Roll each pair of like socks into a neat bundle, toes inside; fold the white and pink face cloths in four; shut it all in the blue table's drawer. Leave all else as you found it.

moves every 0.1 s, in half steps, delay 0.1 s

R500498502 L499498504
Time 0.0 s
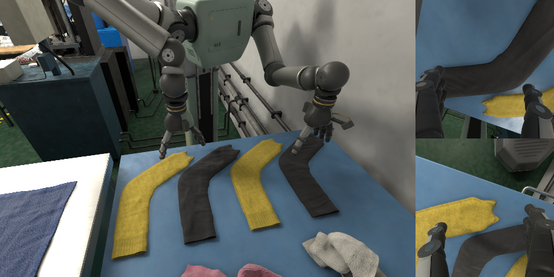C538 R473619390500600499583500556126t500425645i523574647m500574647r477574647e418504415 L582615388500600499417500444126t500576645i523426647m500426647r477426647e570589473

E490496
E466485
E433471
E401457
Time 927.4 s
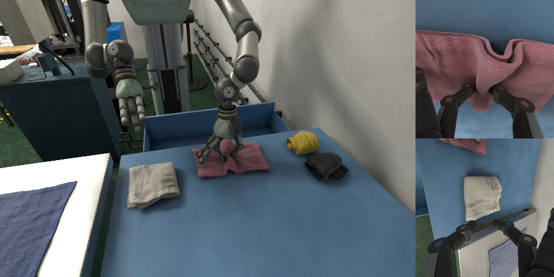C538 R443593384520579442526438425024t500478645i523602629m500520646r477603629e379578477 L513628385503596474598502517004t500512644i523405636m500491646r477403634e537550475

Li500506504r500507505
Li500506504r500507504
Li500507504r500507504
Li500506504r500507504
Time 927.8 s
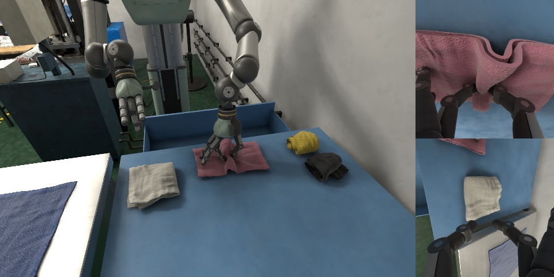C538 R443593384520579442526438425024t500478645i523602629m500520646r477603629e379579477 L513628385503596474598502517004t500512644i523412640m500491646r477412639e537550475

Li500505503r500507504
Li500505502r500507504
Li500503501r500507503
Li500503501
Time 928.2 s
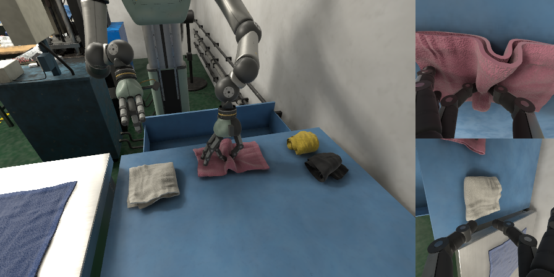C538 R443593384520579442526438425024t500478645i523602629m500520646r477603629e379579477 L513628385502596474598502517004t500512644i523416642m500491646r477419644e537550475

Li500506503
Lr500501501
Li500506503
hold
Li500505502
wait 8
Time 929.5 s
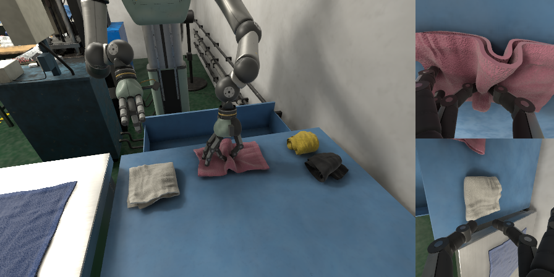C538 R443593384520579442526438425024t500478645i523602629m500520646r477603629e379578477 L513628385502596474598503518004t500512644i523419643m500491646r477422645e537550475

hold
L501492504
L501480504
L501472502
L499468504
L498468506
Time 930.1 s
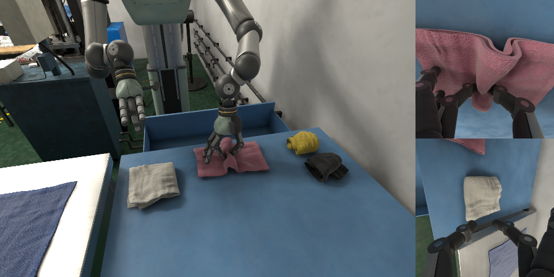C538 R443593384520579442526438425024t500478645i523602629m500520646r477603629e379579477 L513624386502597474598502518004t500512644i523422645m500491646r477422645e538549475

L498468506
L498468506
L498470506
L500472508499500502500
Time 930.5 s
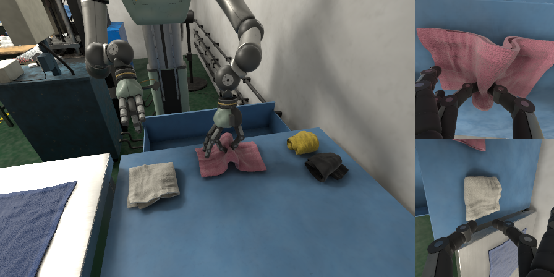C538 R443593384520579442526438425024t500478645i523602629m500520646r477603629e379579477 L513617387503596474598502517004t500512644i523422645m500491646r477422645e539547475

L499470510499500504500
L499470510e509486496
L497470510501500502500e510480492
L499470510501500502500e512480495
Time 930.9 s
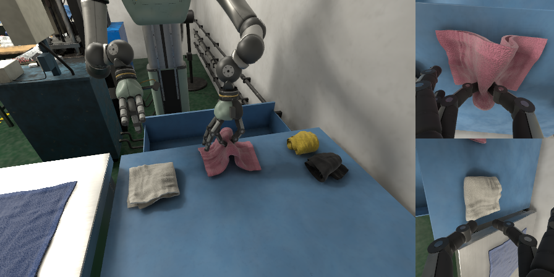C538 R443593384520579442526438425024t500478645i523602629m500520646r477603629e379578477 L513611388501596473598504517004t500512644i523422645m500491646r477422645e542545475

L499472510499500504500e513484497
L498470508e515482498
L497470510499500504500e514480495
L499470512501500504500e519474497
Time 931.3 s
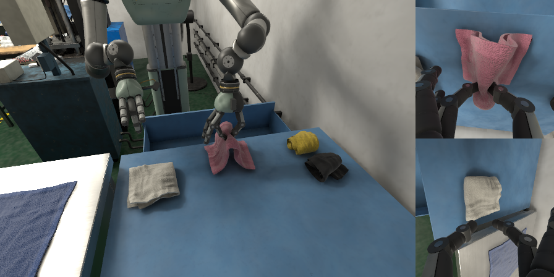C538 R443593384520579442526438425024t500478645i523602629m500520646r477603629e378578477 L513605390499596473598506517004t500512644i523422645m500491646r477422645e546541475

L500474516500500506500e526474503
L499476520500500506500e527478507
L498478522500500508500e524486511
L498478522498500508500e525490515
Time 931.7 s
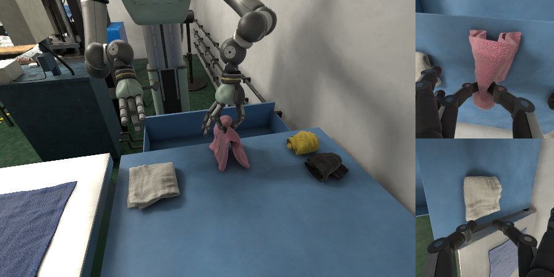C538 R443593384520579442526438425024t500478645i523602629m500520646r477603629e379578477 L513600393494596473598511517004t500512644i523422645m500491646r477422645e552537477

L500480523498500508500e524492517
L498478522500500508500e521492514
L498478524500500508500e521492514
L498478522500500508500e522490517
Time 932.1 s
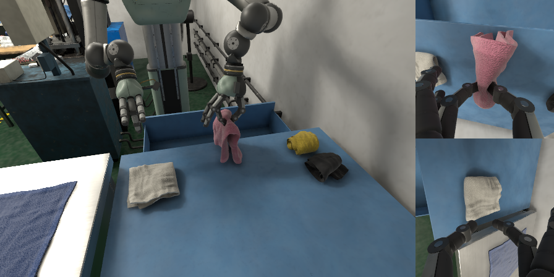C538 R443593384520579442526438425024t500478645i523602629m500520646r477603629e379579477 L513596398489595472597517517004t500512644i523422645m500490646r477422645e557535481

L499480520498500508500e521490516
L498486514e512492509
hold
hold
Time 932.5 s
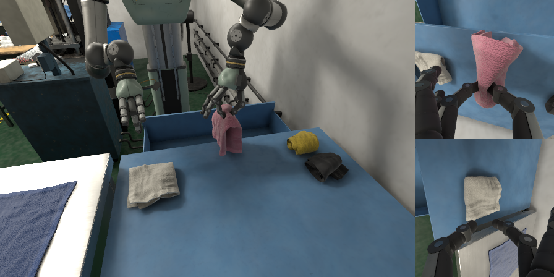C538 R443593384520579442526438425024t500478645i523602629m500520646r477603629e378578477 L512593401485594471596521517004t500512644i523422645m500490646r477422645e560534483

Lt500478488
hold
hold
hold
